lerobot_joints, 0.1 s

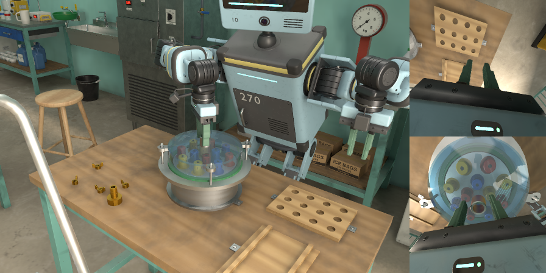R joints 131 3 -94 70 -74 91 -77, 531 35 1037, 0 1 -100, -58 -81 0, 51. L joints 140 76 -91 102 -79 110 30, 431 461 1092, 1 -1 -100, -5 100 -1, 25. Torso joints 412. Base. Camera 1315 649 1522, -71 -55 -43, -62 79 1
{"right_j1.pos": 131.2, "right_j2.pos": 2.8, "right_j3.pos": -94.5, "right_j4.pos": 70.2, "right_j5.pos": -74.3, "right_j6.pos": 91.3, "right_j7.pos": -77.2, "right_grip.pos": 46, "left_j1.pos": 140.3, "left_j2.pos": 76.2, "left_j3.pos": -91.4, "left_j4.pos": 101.6, "left_j5.pos": -79.2, "left_j6.pos": 109.7, "left_j7.pos": 30.0, "left_grip.pos": 23, "t1.pos": 411.8, "forward.pos": 0.0, "left.pos": 0.0, "turn_left.pos": 0.0}

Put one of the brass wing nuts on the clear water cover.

{"right_j1.pos": 133.1, "right_j2.pos": 2.2, "right_j3.pos": -93.1, "right_j4.pos": 68.5, "right_j5.pos": -73.0, "right_j6.pos": 93.7, "right_j7.pos": -78.0, "right_grip.pos": 46, "left_j1.pos": 140.3, "left_j2.pos": 76.1, "left_j3.pos": -91.4, "left_j4.pos": 101.5, "left_j5.pos": -79.2, "left_j6.pos": 109.7, "left_j7.pos": 30.0, "left_grip.pos": 23, "t1.pos": 411.9, "forward.pos": 0.0, "left.pos": -0.2, "turn_left.pos": 0.0}
